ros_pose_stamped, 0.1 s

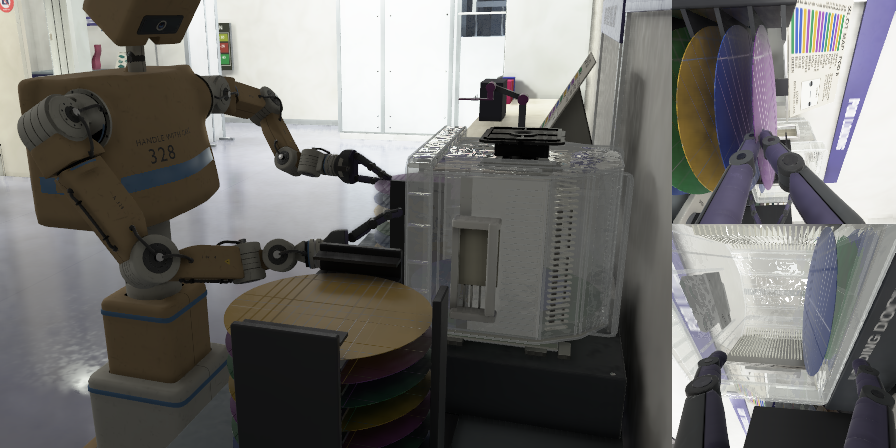R 589 -15 1019, 96 27 6, 5 2 -100, 126, tips 0 -75 146, 0 86 141. L 455 420 1081, 98 -21 1, -1 0 100, 0, tips 0 -22 144, 0 -32 158. Base. Camera 885 -1255 1455, -31 91 -29, 95 32 -2
right_pose: {position: {x: 0.5889, y: -0.0147, z: 1.0187}, orientation: {x: -0.546, y: 0.416, z: -0.440, w: 0.579}}
right_gripper: {position: 0.1261}
right_thumb: {thumb_x: 0.0000, thumb_y: -0.0750, thumb_z: 0.1459}
right_index: {index_x: 0.0000, index_y: 0.0861, index_z: 0.1407}
left_pose: {position: {x: 0.4554, y: 0.4201, z: 1.0808}, orientation: {x: 0.547, y: 0.442, z: 0.446, w: 0.554}}
left_gripper: {position: 0.0000}
left_thumb: {thumb_x: 0.0000, thumb_y: -0.0217, thumb_z: 0.1439}
left_index: {index_x: 0.0000, index_y: -0.0322, index_z: 0.1579}
base: {forward: 0.0000, left: 0.0000, turn_left: 0.000}

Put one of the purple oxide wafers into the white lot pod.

right_pose: {position: {x: 0.5912, y: -0.0129, z: 1.0332}, orientation: {x: -0.549, y: 0.412, z: -0.437, w: 0.582}}
right_thumb: {thumb_x: 0.0000, thumb_y: -0.0744, thumb_z: 0.1463}
right_index: {index_x: 0.0000, index_y: 0.0749, index_z: 0.1459}
left_pose: {position: {x: 0.4442, y: 0.4212, z: 1.0897}, orientation: {x: 0.541, y: 0.435, z: 0.448, w: 0.563}}
left_thumb: {thumb_x: 0.0000, thumb_y: -0.0586, thumb_z: 0.1059}
left_index: {index_x: 0.0000, index_y: 0.0304, index_z: 0.1364}
base: {forward: 0.0000, left: -0.0001, turn_left: 0.000}
